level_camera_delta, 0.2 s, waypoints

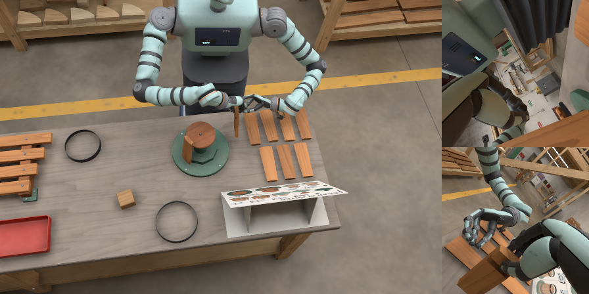R 126 1353 850, 18 98 3, 96 -19 19, 10, tips 13 26 104, 18 49 105, 4 48 105. L 162 1431 905, -86 24 -46, 50 13 -86, 7, tips 13 -30 105, 17 -42 105, 3 -58 106. Base. Camera 2381, 4 89 45, 100 -4 0

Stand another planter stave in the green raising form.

R507502465501519499490t501515494i499490496m499495498 L504503499513490493494t499495500i500501500m500500500 B500500500
